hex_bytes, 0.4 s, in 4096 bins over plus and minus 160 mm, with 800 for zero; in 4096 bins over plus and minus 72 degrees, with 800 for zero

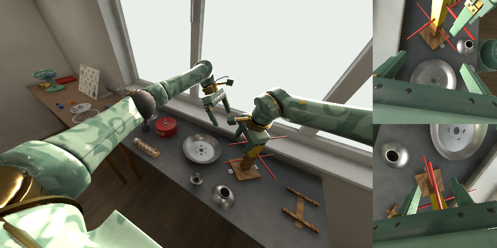R 218 381 331, -6 98 20, -17 -21 96, 60. L 163 340 453, 45 83 -34, -64 3 -76, 110. Base. Camera 1394, 0 65 76, 100 0 0

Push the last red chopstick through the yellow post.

A6A7FE574800800800000800800800800800800000800800800
